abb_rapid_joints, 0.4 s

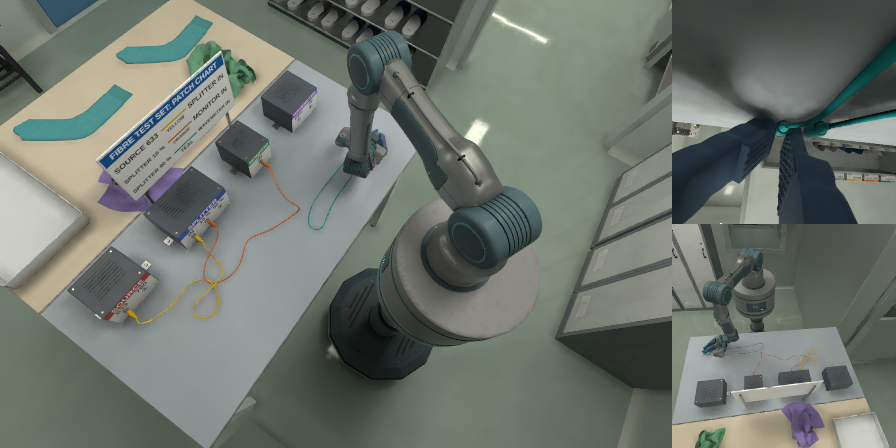R joints 29 78 109 51 -66 18, 402 -406 19, 10 -87 -48, 99 2 17, 9. Torso joints 397. Base. Camera 202 390 1082, 13 -37 -92, -86 -50 8
MoveAbsJ [28.8,78.4,109.5,51.3,-65.9,18.0], vmax, fine, tool0;
g_MoveTo 9.3;
Set_torso [397.5];
Set_base [0.0,0.0,0.0];

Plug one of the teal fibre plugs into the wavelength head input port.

MoveAbsJ [28.9,78.6,109.2,50.9,-65.4,18.1], vmax, fine, tool0;
g_MoveTo 0.0;
Set_base [-0.1,0.1,0.0];
